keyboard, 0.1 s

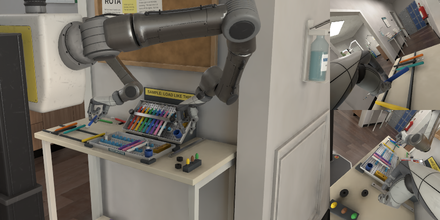R 75 429 1345, 0 100 0, -80 0 60, 6, tips 16 33 134, 18 62 135, 7 48 68, -11 46 60. L -329 458 1623, -44 90 7, 90 44 -5, 0, tips 17 -39 134, 17 -62 135, 7 -48 70, -11 -45 61. Camera 545, 0 25 97, 100 1 0

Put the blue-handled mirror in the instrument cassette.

R> x1 L> d10 s9 q9
